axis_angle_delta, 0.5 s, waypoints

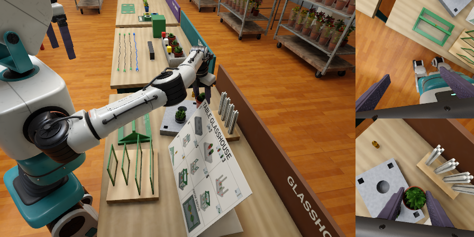R 680 -227 160, 25 -1 -97, -2 -100 0, 54. L 259 161 411, 0 0 -100, 0 -100 0, 128. Base. Camera -31 -697 768, 57 50 -66, 68 -73 3

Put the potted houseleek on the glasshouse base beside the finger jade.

right position: 0.5 11.7 -5.0; rotation: 0.03 -0.06 1.00 6.2; gripper: 5.1
left position: 0.0 0.0 0.0; rotation: -0.85 0.33 0.40 0.1
base: 0.0 0.0 0.0
